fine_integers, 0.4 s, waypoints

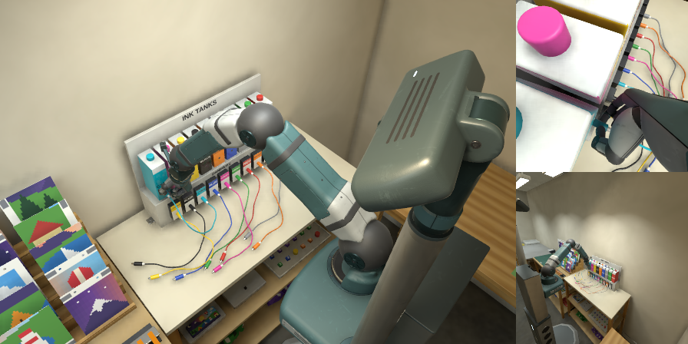R 685 105 152, 46 58 -68, -14 -70 -70, 0, tips 17 36 106, 18 56 108, 7 45 62. Base. Camera -110 531 1197, 46 -50 -74, -73 -68 1
68549,10549,15249,-23333,4024,-5018,0,1684,3580,10572,1850,5628,10814,682,4505,6250,0,0,0

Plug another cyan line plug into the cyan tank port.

68282,10567,15116,-23319,3894,-5048,714,1667,3033,10647,1785,6123,10810,679,4508,6240,15,0,-6
